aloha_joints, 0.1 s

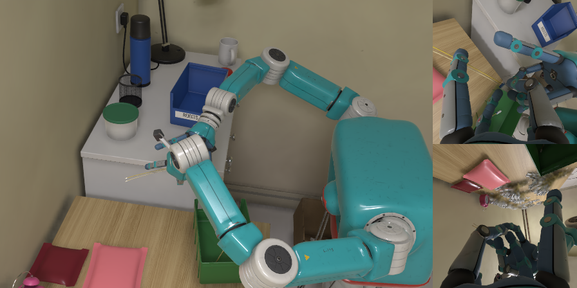R joints 110 42 -82 88 -70 26 141, 561 89 249, 32 82 -47, -43 57 70, 4, tips 0 -8 123, 85 0 117, 0 9 123, -85 0 117. L joints 94 54 -53 82 -69 73 -27, 573 104 254, 18 -65 -74, 14 -73 67, 15, tips 0 14 123, 79 0 121, 0 -14 123, -80 0 120. Torso joints 265. Camera 439 1081 1068, 4 -80 -59, -99 -11 9
[1.648, 0.945, -0.917, 1.426, -1.197, 1.282, -0.471, 0.12, 0.000, 0.014, 0.123, 0.079, 0.000, 0.121, 0.000, -0.014, 0.123, -0.080, 0.000, 0.120, 1.928, 0.734, -1.428, 1.530, -1.226, 0.462, 2.460, 0.03, 0.000, -0.008, 0.123, 0.085, 0.000, 0.117, 0.000, 0.009, 0.123, -0.085, 0.000, 0.117, 0.265]

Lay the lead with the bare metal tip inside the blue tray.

[1.647, 0.944, -0.917, 1.426, -1.197, 1.282, -0.471, 0.16, 0.000, 0.016, 0.123, 0.090, 0.000, 0.114, 0.000, -0.017, 0.123, -0.088, 0.000, 0.115, 1.928, 0.733, -1.428, 1.530, -1.226, 0.462, 2.460, 0.00, 0.000, 0.001, 0.118, 0.086, 0.000, 0.117, 0.000, -0.003, 0.116, -0.086, 0.000, 0.117, 0.265]
